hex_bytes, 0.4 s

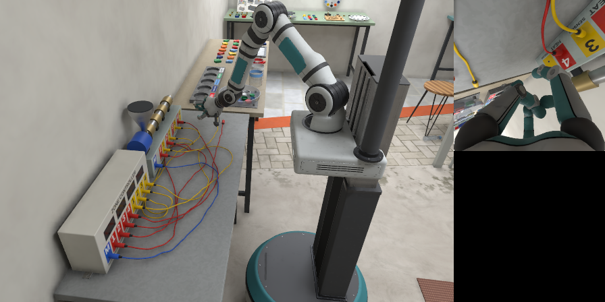R -126 790 1512, -62 64 46, -51 -77 38, 38, tips 0 28 100, 20 -6 147, 15 20 106, -17 21 107, -19 -6 146. Base. Camera 872, 0 56 83, 100 0 0

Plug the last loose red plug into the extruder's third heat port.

69774F7308624C4AD1C2E800800800800800800800800800800800800800800800800800800
